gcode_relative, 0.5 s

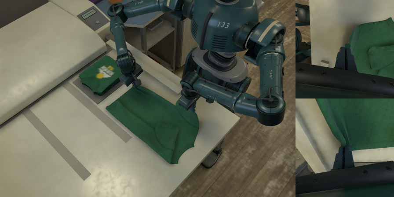R 364 -221 937, -24 -1 -97, 97 -1 -24, 3. L 318 101 1003, -17 0 -99, 99 1 -17, 4. Base. Camera 928 500 2040, -39 -45 -80, -71 71 -5

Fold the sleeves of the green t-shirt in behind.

T1 G91 G1 X21.3 Y-1.0 Z7.5 A0.0 B7.3 C-0.1 S1.6
T2 G91 G1 X66.0 Y-0.3 Z18.6 A0.0 B5.3 C0.0 S2.2
